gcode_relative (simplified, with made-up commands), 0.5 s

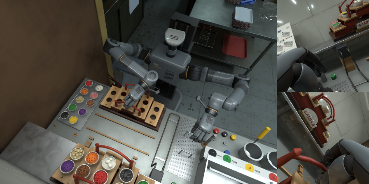R 570 -54 967, 53 -39 -75, 83 5 56, 12, tips 16 32 124, 25 62 126, 6 59 124, -13 40 62. L 551 346 980, 44 -19 -88, -89 -21 -41, 36, tips 17 -20 124, 26 -73 125, 6 -73 125, -15 -73 121. Base. Camera 980 220 1869, -49 -25 -84, -49 87 3

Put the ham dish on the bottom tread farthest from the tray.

T1 G91 G1 X-1.7 Y1.3 Z1.7 A0.0 B0.0 C0.0 S24.2
T1 M100 (index) 0.3 -1.1 -0.7
T1 M100 (ring) 0.1 0.1 1.6
T2 G91 G1 X0.0 Y0.0 Z0.0 A0.0 B0.0 C0.0 S36.3
